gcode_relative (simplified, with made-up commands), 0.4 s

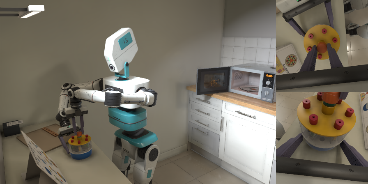R 414 -65 32, 0 77 -64, 100 1 1, 122. L 413 -22 159, 0 0 -100, -97 24 0, 33. Base. Camera 1006 1203 778, -64 -72 -27, -74 67 -3

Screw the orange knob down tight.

T1 G91 G1 X0.0 Y0.0 Z0.0 A0.0 B0.0 C0.0 S116.1
T2 G91 G1 X0.8 Y-0.1 Z0.2 A0.3 B-0.3 C-47.4 S0.0
